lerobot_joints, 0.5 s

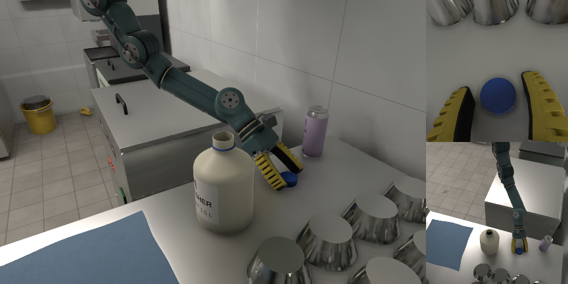R joints -44 5 15 45 -45 -22 -125, 462 300 13, 71 32 -62, 41 -91 0, 62. Torso joints 453. Base. Camera 903 -94 439, -79 36 -49, 43 90 -3
{"j1.pos": -44.0, "j2.pos": 5.2, "j3.pos": 15.2, "j4.pos": 45.4, "j5.pos": -44.9, "j6.pos": -22.2, "j7.pos": -124.6, "grip.pos": 68, "t1.pos": 453.3, "forward.pos": 0.0, "left.pos": 0.0, "turn_left.pos": 0.0}

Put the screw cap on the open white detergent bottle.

{"j1.pos": -43.9, "j2.pos": 5.3, "j3.pos": 15.1, "j4.pos": 45.4, "j5.pos": -45.1, "j6.pos": -22.1, "j7.pos": -124.5, "grip.pos": 23, "t1.pos": 453.3, "forward.pos": 0.0, "left.pos": -0.2, "turn_left.pos": 0.0}
